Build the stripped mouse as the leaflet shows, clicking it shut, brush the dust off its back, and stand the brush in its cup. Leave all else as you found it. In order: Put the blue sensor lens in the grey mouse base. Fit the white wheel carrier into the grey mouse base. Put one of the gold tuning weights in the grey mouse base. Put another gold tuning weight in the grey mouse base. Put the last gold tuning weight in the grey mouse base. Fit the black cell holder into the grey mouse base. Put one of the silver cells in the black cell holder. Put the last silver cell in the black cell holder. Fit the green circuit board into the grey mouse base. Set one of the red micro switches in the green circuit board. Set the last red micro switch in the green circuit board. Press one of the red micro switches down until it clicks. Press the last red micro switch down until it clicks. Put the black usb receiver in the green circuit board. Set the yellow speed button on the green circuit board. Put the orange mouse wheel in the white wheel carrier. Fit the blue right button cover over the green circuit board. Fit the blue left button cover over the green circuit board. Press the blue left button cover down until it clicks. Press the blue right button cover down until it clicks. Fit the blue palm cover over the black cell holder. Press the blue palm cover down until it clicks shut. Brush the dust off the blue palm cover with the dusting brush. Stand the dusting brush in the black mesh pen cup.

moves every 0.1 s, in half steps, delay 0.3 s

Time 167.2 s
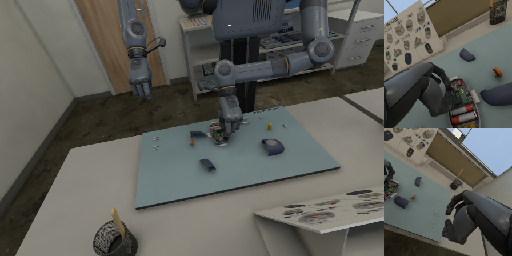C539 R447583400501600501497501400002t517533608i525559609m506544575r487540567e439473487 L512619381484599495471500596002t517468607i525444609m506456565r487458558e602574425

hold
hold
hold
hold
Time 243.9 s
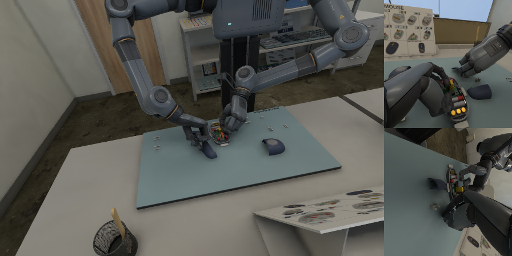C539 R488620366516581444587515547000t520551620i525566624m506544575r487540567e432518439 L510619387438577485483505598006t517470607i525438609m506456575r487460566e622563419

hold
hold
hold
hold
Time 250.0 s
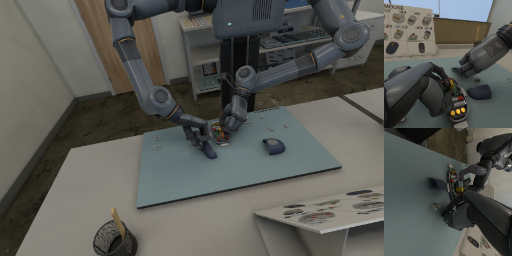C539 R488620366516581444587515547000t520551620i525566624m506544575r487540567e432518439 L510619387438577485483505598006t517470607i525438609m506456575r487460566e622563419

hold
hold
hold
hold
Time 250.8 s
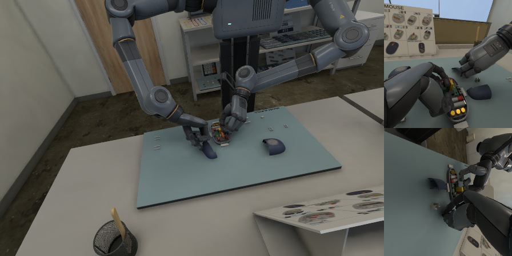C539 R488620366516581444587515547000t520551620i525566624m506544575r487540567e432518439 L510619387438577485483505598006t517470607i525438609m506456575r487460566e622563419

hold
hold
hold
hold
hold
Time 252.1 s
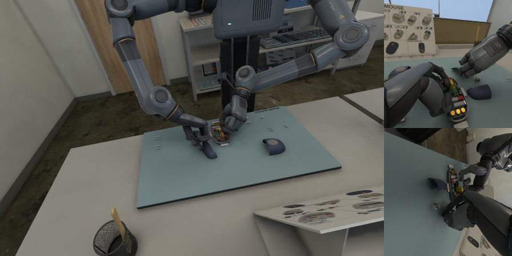C539 R488620366516581444587515547000t520551620i525566624m506544575r487540567e432518439 L510619387438577485483505598006t517470607i525438609m506456575r487460566e622563419

hold
hold
hold
hold
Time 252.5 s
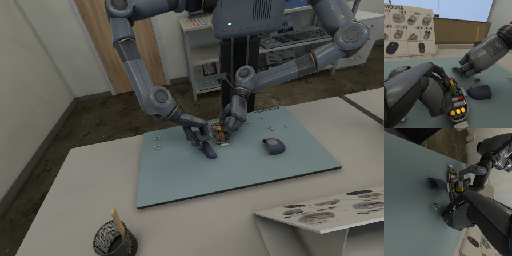C539 R488620366516581444587515547000t520551620i525566624m506544575r487540567e432518439 L510619387438577485483505598006t517470607i525438609m506456575r487460566e622563419

hold
hold
hold
hold
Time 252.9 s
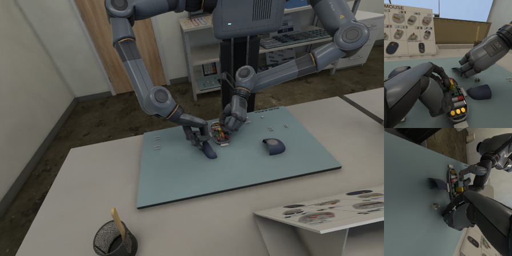C539 R488620366516581444587515547000t521551620i525566624m506544575r487540567e432518439 L510619387438577485483505598006t517470607i525438609m506456575r487460566e622563419

hold
hold
hold
hold
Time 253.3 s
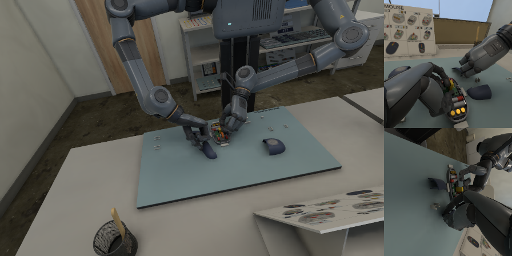C539 R488620366516581444587515547000t521551620i525566624m506544575r487540567e432518439 L510619387438577485483505598006t517470607i525438609m506456575r487460566e622563419

hold
hold
hold
hold
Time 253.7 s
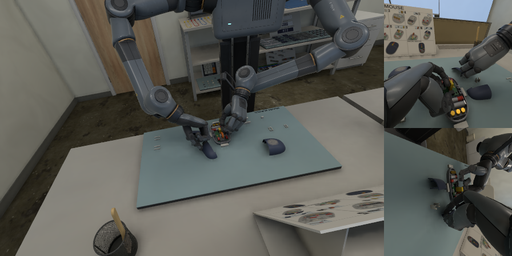C539 R488620366516581444587515547000t521551620i525566624m506544575r487540567e432518439 L510619387438577485483505598006t517470607i525438609m506456575r487460566e622563419

hold
hold
hold
hold
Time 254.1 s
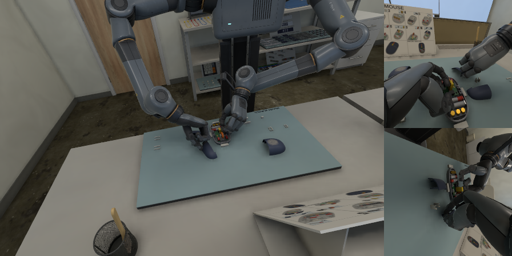C539 R488620366516581444587515547000t521551620i525566624m506544575r487540567e432518439 L510619387438577485483505598006t517470607i525438609m506456575r487460566e622563419

hold
hold
hold
hold
hold
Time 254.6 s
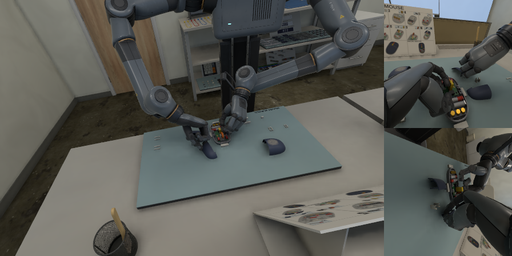C539 R488620366516581444587515547000t521551620i525566624m506544575r487540567e432518439 L510619387438577485483505598006t517470607i525438609m506456575r487460566e622563419

hold
hold
hold
hold
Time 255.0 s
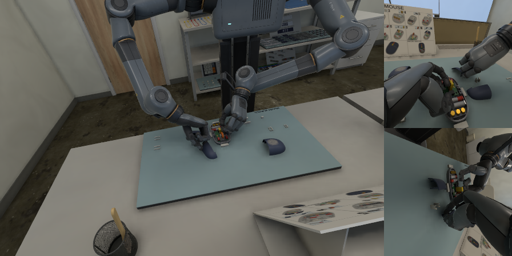C539 R488620366516581444587515547000t521551620i525566624m506544575r487540567e432518439 L510619387438577485483505598006t517470607i525438609m506456575r487460566e622563419

hold
hold
hold
hold
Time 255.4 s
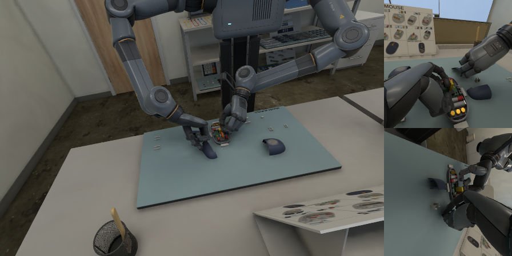C539 R488620366516581444587515547000t521551620i525566624m506544575r487540567e432518439 L510619387438577485483505598006t517470607i525438609m506456575r487460566e622563419

hold
hold
hold
hold
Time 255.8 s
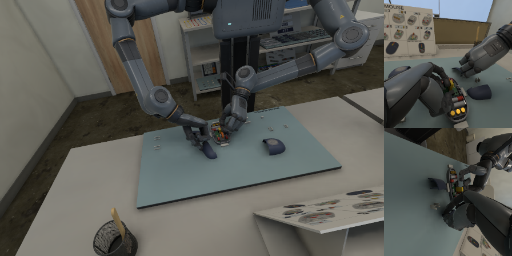C539 R488620366516581444587515547000t521551620i525566624m506544575r487540567e432518439 L510619387438577485483505598006t517470607i525438609m506456575r487460566e622563419

hold
hold
hold
hold
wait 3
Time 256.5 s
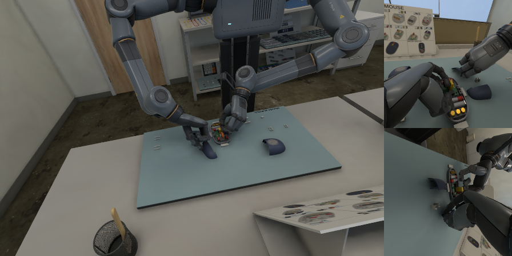C539 R488620366516581444587515547000t521551620i525566624m506544575r487540567e432518439 L510619387438577485483505598006t517470607i525438609m506456575r487460566e622563419

hold
hold
hold
hold
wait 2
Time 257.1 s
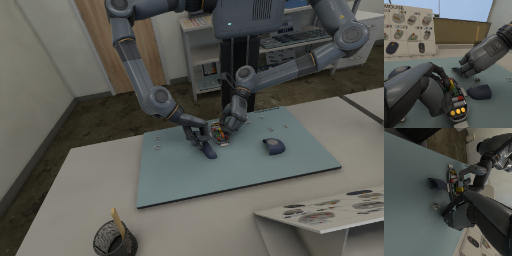C539 R488620366516581444587515547000t521551620i525566624m506544575r487540567e432518439 L510619387438577485483505598006t517470607i525438609m506456575r487460566e622563419

hold
hold
hold
hold
hold
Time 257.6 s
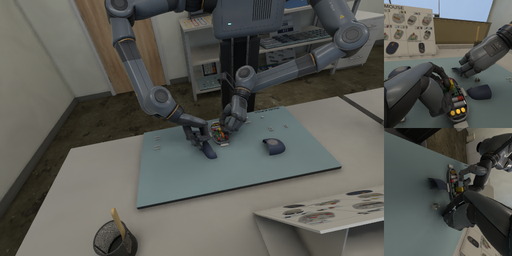C539 R488620366516581444587515547000t521551620i525566624m506544575r487540567e432518439 L510619387438577485483505598006t517470607i525438609m506456575r487460566e622563419

hold
hold
hold
hold
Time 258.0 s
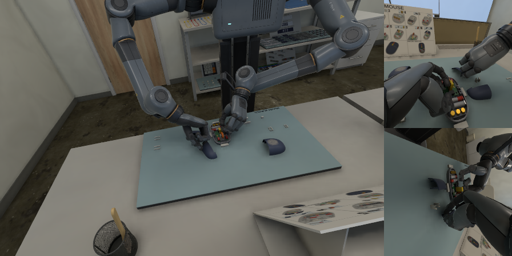C539 R488620366516581444587515547000t521551620i525566624m506544575r487540567e432518439 L510619387438577485483505598006t517470607i525438609m506456575r487460566e622563419

hold
hold
hold
hold
hold
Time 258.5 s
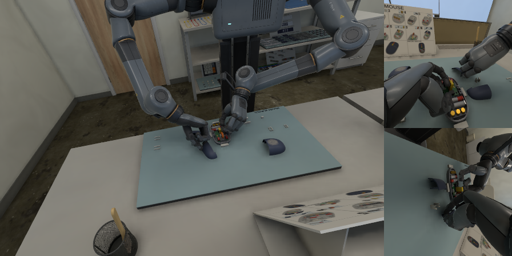C539 R488620366516581444587515547000t521551620i525566624m506544575r487540567e432518439 L510619387438577485483505598006t517470607i525438609m506456575r487460566e622563419

hold
hold
hold
R500488500
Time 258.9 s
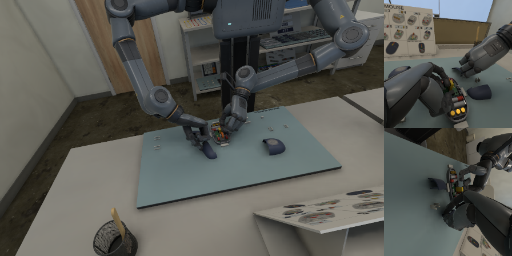C539 R488620366516581444587515547000t521551620i525566624m506544575r487540567e432518439 L510619387438577485483505598006t517470607i525438609m506456575r487460566e622563419

R501474501 L503500500
R504458504500504497500t499503499i499494501 L506498500
R507452513500506497500t498505498i499491500 L507498501
R514462525503512497500t498506497i499491500
R521480538504518496500t499507497i499489499 L504500501
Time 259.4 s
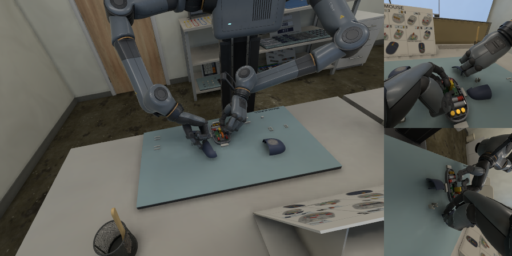C539 R488617366516581444587515547000t521551620i525566624m506544575r487540567e432517439 L510619387438577485483505598006t517470607i525438609m506456575r487460566e623563419

R524494547503520494500t501507497i499488498
R526500548503522494500t503506497i499487496
R526504548503522494500
R524508544501520493500
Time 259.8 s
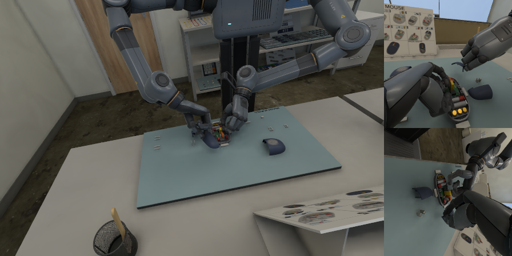C539 R491610371513582444591512539000t517551620i525563626m506544575r487540567e429512445 L511618387438577485483505598006t517470607i525438609m506456575r487460566e624563419

R520514534500514494500t505507496i501505499
R511520523501510496500t506507497i501509500
R506516511t507506497i501509499
R503512503i500502498
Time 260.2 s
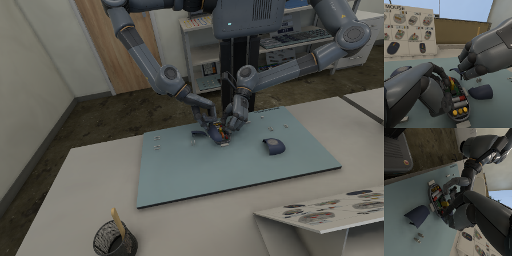C539 R496611381508583444597507525000t518550620i525560626m506544575r487540567e426512452 L512618387438577485483505598006t517470607i525438609m506456575r487460566e624563419

Rt501502499i500496498
Rt496501500
R500500500
hold
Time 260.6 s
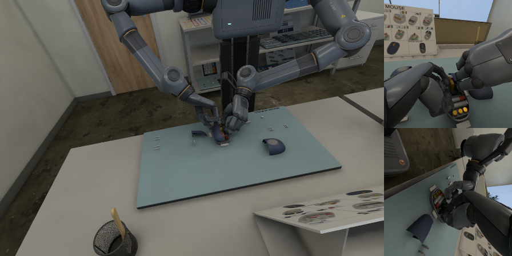C539 R498614384507583444598505520000t524556617i526570625m506544575r487540567e425516454 L512618387438577485483505598006t517470607i525438609m506456575r487460566e624563419

hold
Rt500501500
hold
hold
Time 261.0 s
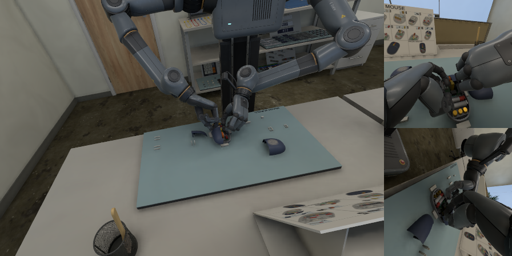C539 R498614384507583444598505520000t520556618i525567624m506544575r487540567e425516453 L512618387438577485483505598006t517470607i525438609m506456575r487460566e624563419

hold
hold
hold
hold
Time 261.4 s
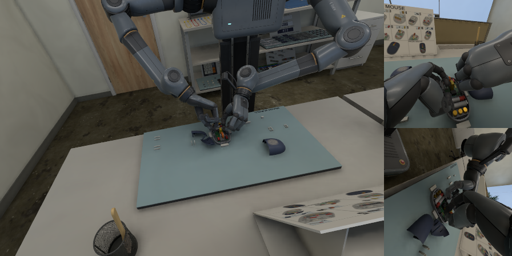C539 R498614384507583444598505520000t520556618i525567624m506544575r487540567e425516453 L512618387438577485483505598006t517470607i525438609m506456575r487460566e624563419

hold
hold
hold
hold
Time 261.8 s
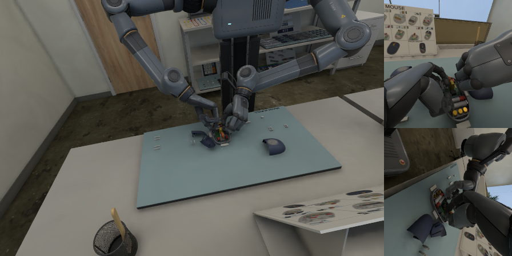C539 R498614384507583444598505520000t520556618i525567624m506544575r487540567e425516453 L512618387438577485483505598006t517470607i525438609m506456575r487460566e624563419

R500482500501502501500 L500496500
R500464500501504501500 L500492500
R500468497506510503500 L500490500
R501482496513518504500 L501490501
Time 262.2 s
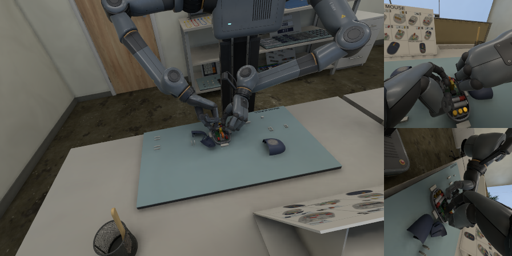C539 R498614384507583444598505520000t520556618i525567624m506544575r487540567e425516453 L512618387438577485483505598006t517470607i525438609m506456575r487460566e624563419

R500490494520524506500 L500490500
R499494493523528506500 L501492499
R497494492520528506500
R499496493518526504500 L500498500
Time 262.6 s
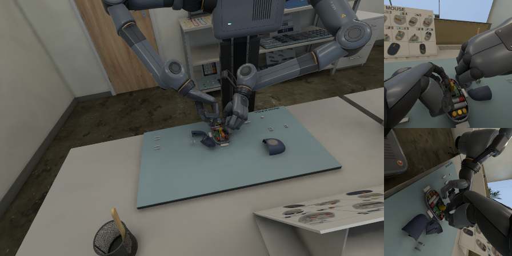C539 R498609384501586448599507513000t520556618i525567624m506544575r487540567e426509452 L512617387438577485483505598006t517470607i525438609m506456575r487460566e624563419

R497496494520526503500
R496498493520526503500
R496496490518526501500
R499498490520526500500
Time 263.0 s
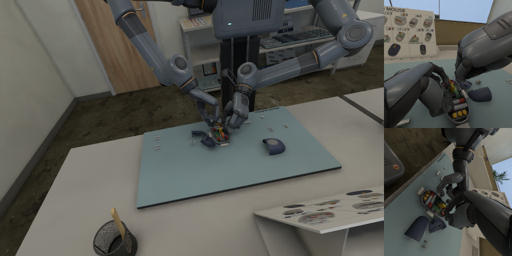C539 R497608383489592463599510495000t520556618i525567624m506544575r487540567e432499443 L512616387438577485483505598006t517470607i525438609m506456575r487460566e624562419

R496498490525532500500
R491500489533542498500
R490500485537548494500
R489500483540552491500e513506482
